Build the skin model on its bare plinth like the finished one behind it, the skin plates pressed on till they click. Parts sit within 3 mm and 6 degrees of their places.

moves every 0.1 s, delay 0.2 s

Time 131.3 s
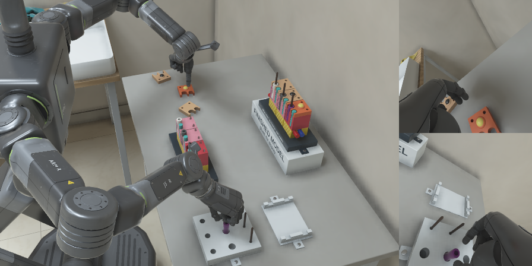C542 R515737425501600500600499494017t515524624i515569625m507543574r490540566l479539559e449658365 L485741588501600500523500403072t515497624i524410626m507410625r490460566l478461559e432670610

hold
R499498500500501500500
Li500499500m500501500
Lt500503500i498495500m499513497
R499499500 Lt500509500i495490500m498534482
Lt500513499i493487499m499540463
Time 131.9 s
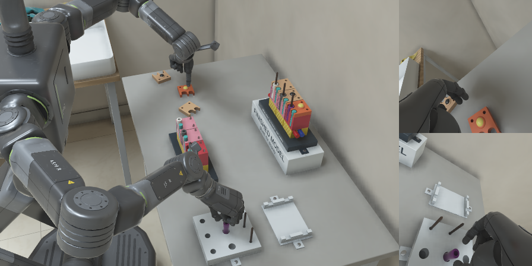C542 R515737425501600500600499493017t515524624i515569625m507543574r490540566l478539559e449658366 L485741589501600500523500403072t515497624i524409626m507411625r490460566l478461559e432670610

Lt501511498i494490498m501530455
hold
hold
Lm500501496
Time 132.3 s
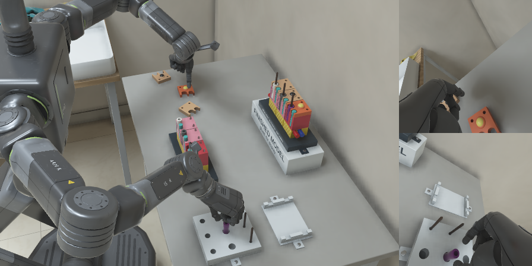C542 R515737425501600499600499493017t515524624i515569625m507543574r490540566l478539559e449658366 L485741589501600500523500403070t515510623i516395624m506455582r490460566l478461559e432670610

Lt500501500
hold
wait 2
R499505501t500503500i500498500 Lt500492502i500502501
R500512501t500505500i500495500 Lt500489502i500507502
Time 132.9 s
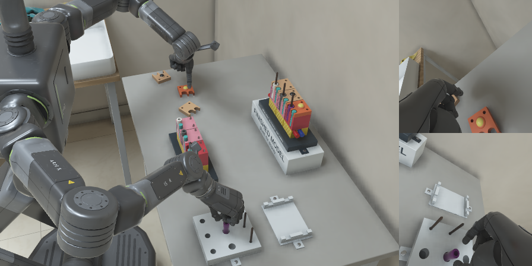C542 R515737425501600499600499493017t515524624i515569625m507543574r490540566l478539559e449658366 L485741589501600500523500403072t515513623i516394624m506456575r490460566l478461559e432670610

R500515501t500505500 Li500511501
R499513500t500505500i500495500 Lt500495500i500507501
R499507500t500504500i500495500 Lt499497500i499505500
Rt500504500i501495500 Lt500497500i500503500m500500499
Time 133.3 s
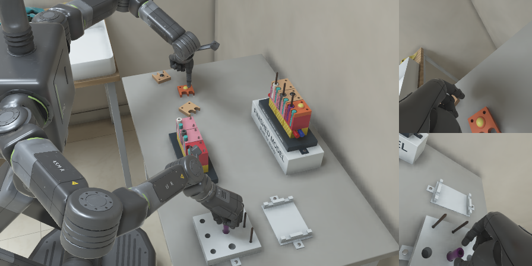C542 R515741425500600499600500493010t515529624i515565625m507543574r490540566l478539559e450660366 L485741589501600500523500403057t515502625i516404626m506456575r490460566l478461559e432670610

Rt500504500i501495500 Lt500492501i500508501m500500497r500500498l501500499
Rt500501499i500498499 Lt500499500i500501500m501500500r499500500l501500501
Rt500505498i500495498m500500499r500500499 Lt500502500i500498500m500500501r500500501
R499498500t500510497i501491497m500500497r500500497l501500497 Lr500500501
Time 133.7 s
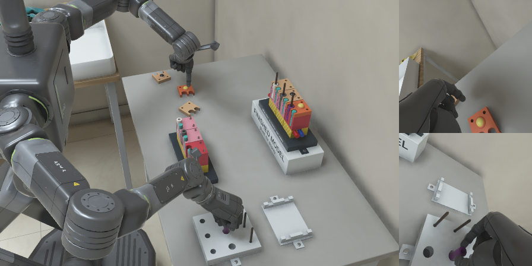C542 R515743425501600500600499493005t515532625i516561626m507543574r490540566l478539559e451661367 L485741589501600500523500403048t515496625i515410626m506456573r490460565l479461559e432670610

R499492500t501512497i502489497
R499482500m500500497r500500497
R498466501m500500497r500500497l501501497
R497452504m500500497e493479496
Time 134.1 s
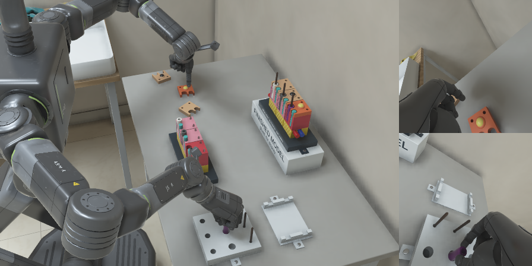C542 R515741425501600499600499493004t515533624i516560625m507543572r490540563l479539557e451661367 L485741589501600500523500403053t515500625i515407626m506456574r490460566l479461560e432670610

R493444515500499500500m500500497r500500497e496474501
R488442527m500500497r500501497l500500498e503472508
R482448540500498500500e510475514
R479454548500498500500m500500497r500501497l500500498e517473523
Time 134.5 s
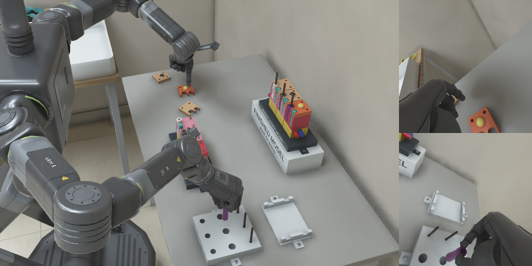C542 R513721430501600500600499493004t515533624i516560625m507544568r490540559l479540554e449652366 L485741588501600500523500403053t515500625i515407626m506456574r490460566l479461560e432670610

R476464554500498500500e523474531
R475470558500498500500m500500497r500501498l500501499e526473538
R473479561500498500500
R473486562500497500500
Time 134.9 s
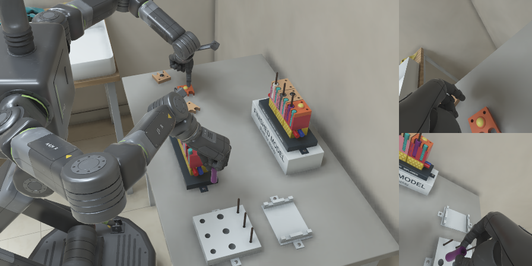C542 R505706450501600500600499496004t515533624i516560625m507544564r490541557l479540552e456642376 L485741589501600500523500403053t515500625i515407626m506456574r490460566l479461560e432670610

R473497563500497500500m500501499r499501499l500501499
R473507561e529493560
R476519553501498500500e525501557
R481527542e520507549
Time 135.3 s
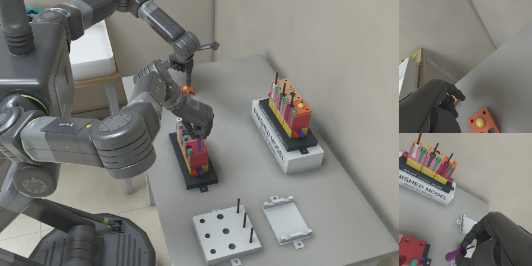C542 R495704474501600499600499499004t515533624i516560625m507545563r490542556l478542551e468637397 L485741589501600500523500403053t515500625i515407626m506456574r490460566l479461560e432670610

R488527526e514512533
R493521513e509512521
R497511504
R498504500
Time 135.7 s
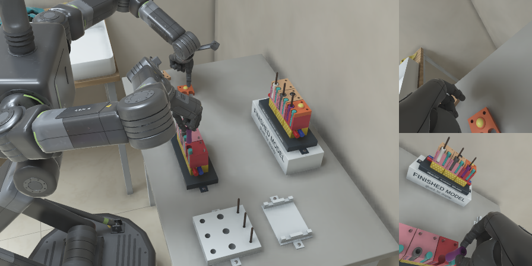C542 R490713486501600500600499500004t515533624i516560625m507545563r490543556l478542551e473639410 L485741589501600500523500403053t515500625i515407626m506456574r490460566l479461560e432670610

R499500499500499499500
hold
hold
hold
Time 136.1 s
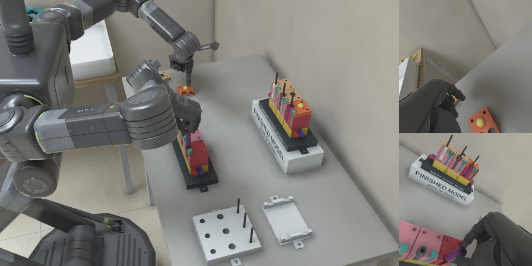C542 R490715487502600500600498501004t515533624i516560625m507545563r490543556l478542551e474641412 L485741589501600500523500403053t515500625i515407626m506456574r490460566l479461560e432670610

R499501498501500500500
R499504497502500499500
R499508497
R500511498
R499515499t502511497
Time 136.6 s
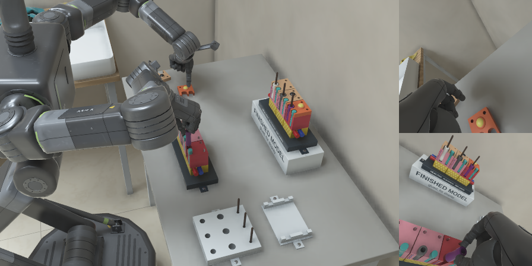C542 R490716486502600501600498501004t515533624i516560625m507545563r490543556l478542551e474641412 L485741589501600500523500403053t515500625i515407626m506456574r490460566l479461560e432670610

R499518500
R499521499
R499521499
R499516498
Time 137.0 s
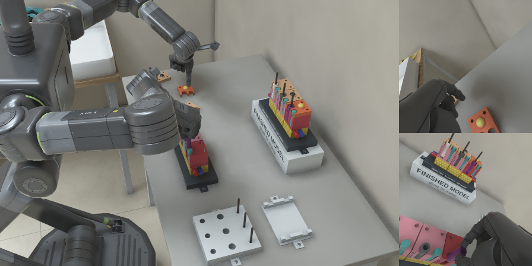C542 R490723486503600501600497501004t516534624i516560625m507545563r490543556l478542551e476647413 L485741589501600500523500403053t515500625i515407626m506456574r490460566l479461560e432670610

R499510499e502506503
R499505499e501502502
Re500498503
hold
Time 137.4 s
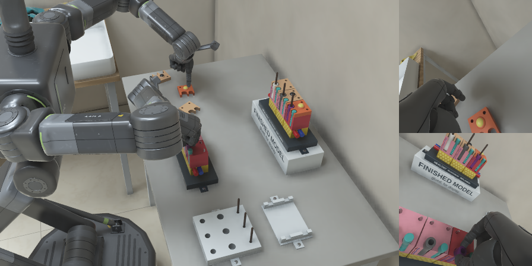C542 R490729486503600501600497501004t516534624i516560626m507545563r490543556l478542551e477650414 L485741589501600500523500403053t515500625i515407626m506456574r490460566l479461560e432670610

hold
hold
hold
R499498499t501508498i501492497 L499506499
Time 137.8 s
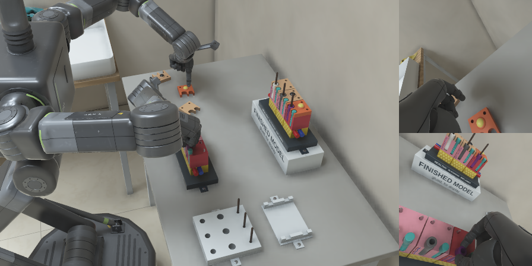C542 R490729486503600501600497501004t516534624i516560626m507545563r490543556l478542551e477649414 L485741589501600500523500403053t515500625i515407626m506456574r490460566l479461560e432669610

Rt500503499i500497499 L499513499
R499498499t500499500i500501500 L499518499
R500496499t500499500i500501500 L500516499
R500490499t500498500i500502500 L499510499
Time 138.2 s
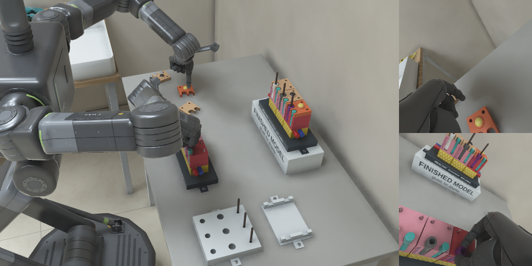C542 R490729486503600501600497501005t516533624i516560625m507545563r490543556l478542551e477649414 L485743589501600500523500403053t515500625i515407626m506456574r490460566l479461560e433670610

R500484498t500498500i500502500 L499504499
R502482494500499500500t500495500i500505500m500500502r500499502l500499501
R506483487500497500500t500494500i500506500r501497503
R517489473500492500500t499495500i499505500m500498507r500498506l500499504
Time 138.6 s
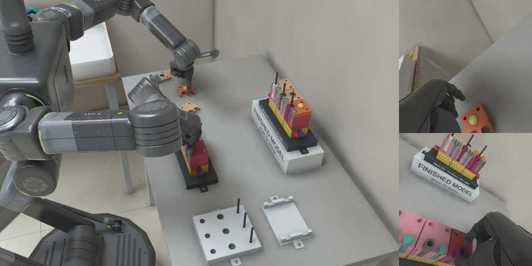C542 R490725486503600501600497501009t516530624i516563626m507545563r490543556l478542551e476647412 L485748589501600500523500403053t515500625i515407626m506456574r490460566l479461560e434672609

R526494459500488501500m499498508r500499504
R533500447500485501500m499499507r500500503l501499506e472500433
R537502442500483500500m500501504r500501504e467504436
R538504440500482500500m500500502r500500504l501499504e464505441 L499498500
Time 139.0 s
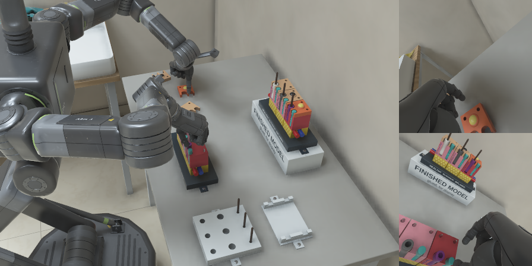C542 R497722475502600501599498512016t515525624i515569626m506543570r490540561l478540554e469645394 L485748589501600500523500403053t515500625i515407626m506456574r490460566l479461560e434673609

R539505440500482500500m500501502e466506452
R538506442500482500500r500500502e470512461
R538507442500482500500e475516469
R536508445500482500500e481521476
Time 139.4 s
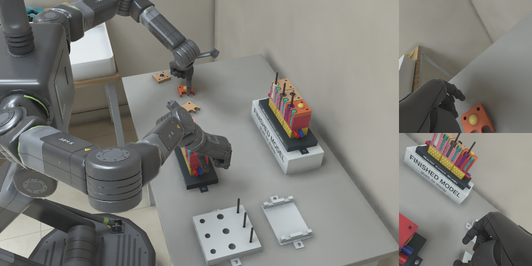C542 R510724455501600502595499532017t515525624i515569626m506543573r490540565l479539559e459647378 L485748589501600500523500403053t515500625i515407626m506456574r490460566l479461560e433673609

R533507449500484499500e488517484
R524508462499488499500e494515492
R515505475499492499500e499511497
R506502489e501505500
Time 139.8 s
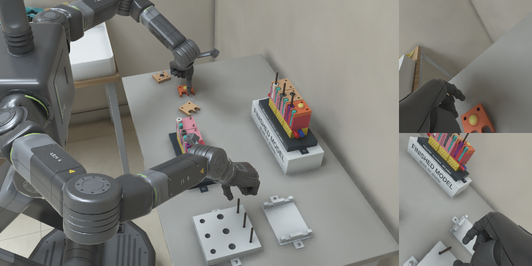C542 R524727434500600502585499552017t515525624i515569626m506544574r490540566l479539559e451654368 L485748589501600500523500403053t515500625i515407626m506456574r490460566l479461560e433673609

R502500496
hold
hold
hold
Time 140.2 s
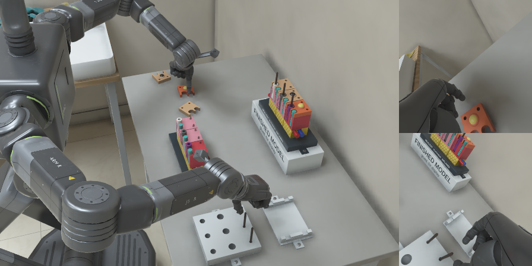C542 R529728428500600501581499558017t515525624i515569626m506544574r490540566l479539559e451656367 L485748589501600500523500403053t515500625i515407626m506456574r490460566l479461560e433673609

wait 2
R498499501
hold
R499499501
hold
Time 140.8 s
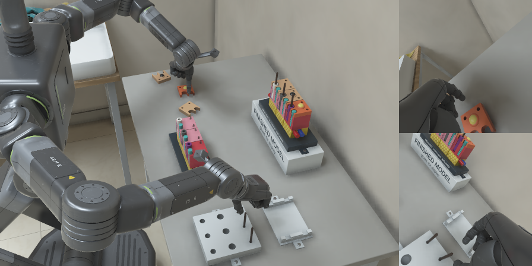C542 R528729428500600501581499558017t515525624i515569626m506544574r490540566l479539559e451656367 L485748589501600500523500403053t515500625i515407626m506456574r490460566l479461560e433673609

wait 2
L499507499t500497500i500504500
L499515499500500501500t500491500i500510500
L499520499t500490500i500510500
L499517500t500491500i500510500
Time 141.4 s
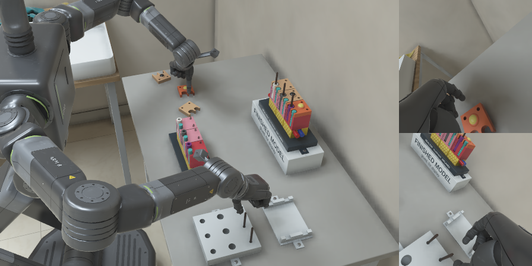C542 R528729428500600501581499558017t515525624i515569626m506544574r490540566l479539559e451656367 L485749589501600500523500403052t515499625i515407626m506456574r490460566l479461560e433673609

L499510500t500491500i500510500
Lt500492500i500504500
Lt500500499
Lt501493499i501510499m500500498r500500498l500500498
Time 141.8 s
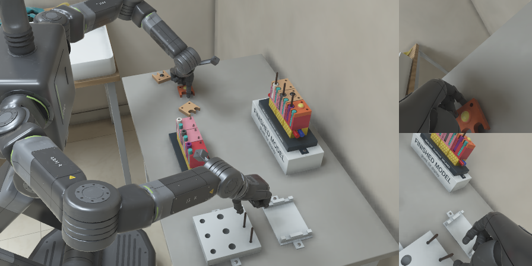C542 R529729428500600501581499558017t515525624i515569626m506544574r490540566l479539559e451656367 L485755588500600500523500403035t515488625i515420626m506456574r490460566l479461560e435676608

Lt501486498i502519497m500500497r500500497
L499498500t501482498i502520496m500500497r500500497l501500497
L499491499t501478497i502522496m500500497r500500497
L500482496500501500500m500500497r500500497l501500498e501490501
L502469483500507500500i502520496m500500497r500500497l500500498
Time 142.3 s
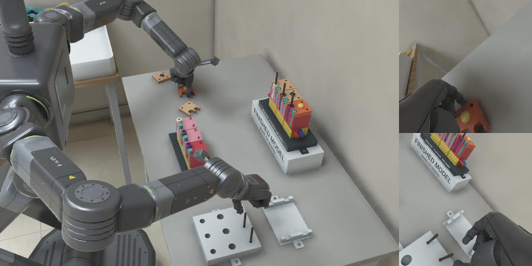C542 R528729428500600501581499558017t515525624i515569626m506544574r490540566l479539559e451656367 L485755588500600500523500403033t515488624i516423625m506456572r490460564l479460558e435676608

L503461467500514500500m500500497r500500497l500500498
L505459450500521500500
L506462441500525500500m500500497r500499497l500499498
R499499500 L507466434500527500500e530486476
